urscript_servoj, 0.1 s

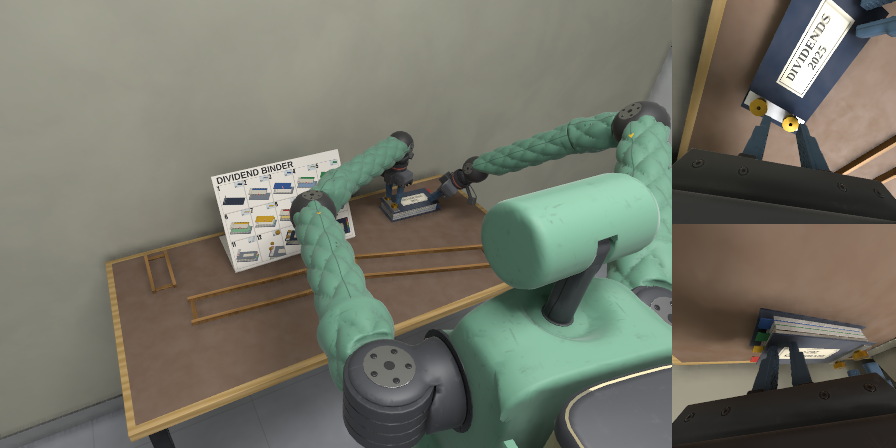R joints -64 143 30 88 145 -14 146, 956 -308 54, 48 39 -78, -63 77 0, 16. L joints 85 2 -89 55 85 -87 -13, 954 -150 81, 0 0 -100, -91 -42 0, 36. Torso joints 578. Base. Camera -267 434 996, 75 -23 -61, -28 -96 2
servoj([-1.1214, 2.4975, 0.5247, 1.5318, 2.5290, -0.2389, 2.5552]) # right
rq_move(218) # right
servoj([1.4884, 0.0372, -1.5586, 0.9523, 1.4914, -1.5233, -0.2214]) # left
rq_move(170) # left
set_torso([0.578])
set_base([0.000, 0.000, 0.0000])

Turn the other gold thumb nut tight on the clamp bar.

servoj([-1.1285, 2.4992, 0.5256, 1.5272, 2.5285, -0.2453, 2.5523]) # right
servoj([1.4925, 0.0208, -1.5654, 0.9066, 1.5009, -1.5195, 0.2292]) # left
set_base([0.000, 0.000, -0.0005])
